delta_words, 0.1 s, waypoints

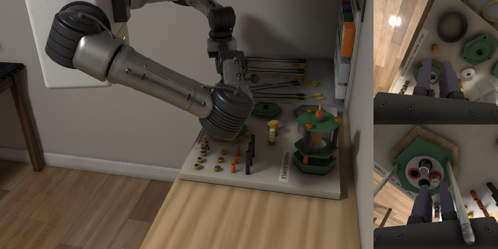R 108 620 1177, 0 100 0, 74 1 -68, 16. L 93 534 1359, 0 100 0, 100 0 6, 17. Base. Camera 728, -3 48 88, 100 6 0

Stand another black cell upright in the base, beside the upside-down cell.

R right 1 up 30 tipaway 0 L right 1 tipaway 0 B500500500
